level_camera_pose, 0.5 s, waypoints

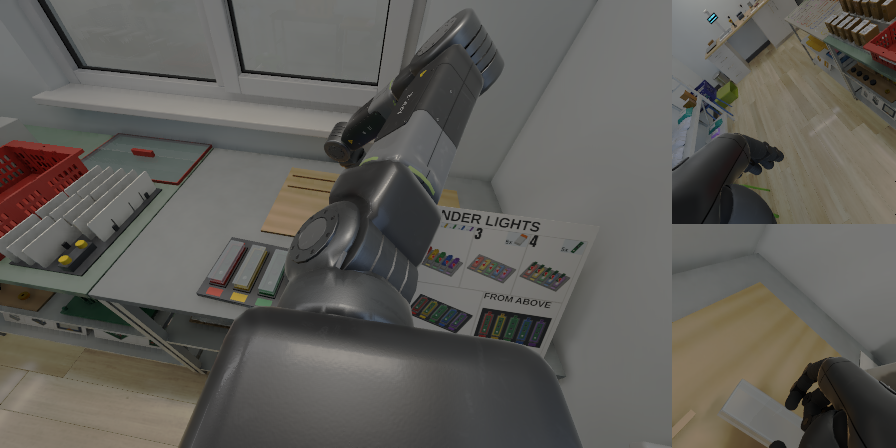R 133 527 589, 0 100 3, 100 0 -4, 19, tips 17 23 107, 17 69 108, 7 44 64, -10 43 57, -21 41 52. L -522 77 -144, 0 100 0, 99 0 -15, 96, tips 15 12 123, 21 -106 124, 4 -106 125, -13 -107 122, -28 -104 102. Base. Head -81 47. Camera 602, 3 74 68, 100 -4 0
R533632397500600503600500496019t500500500i500500500m500500500r500500500l500500500 L369519214500600500599500485096t500500500i500500500m500500500r500500500l500500500 B500500500 E500500

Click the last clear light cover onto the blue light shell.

R510632369501600505599500488004t500509496i502490496m500501498r499501500l500501499
